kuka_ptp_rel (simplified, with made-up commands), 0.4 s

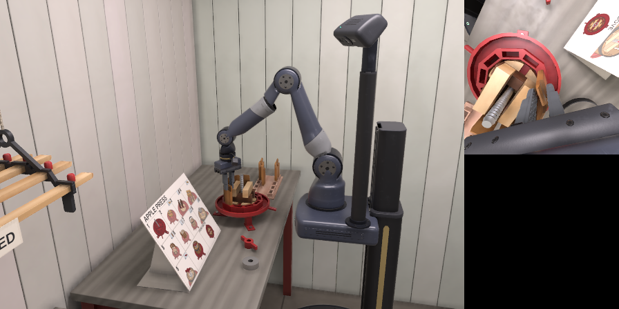R joints -2 31 97 0 53 -142, 468 8 169, 0 1 -100, 59 80 0, 20. Torso joints 577. Base. Camera 20 1513 817, 26 -92 -31, -96 -26 -3

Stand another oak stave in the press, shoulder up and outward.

PTP_REL {A1 0.39, A2 -2.07, A3 -1.00, A4 -0.01, A5 3.06, A6 -0.37}
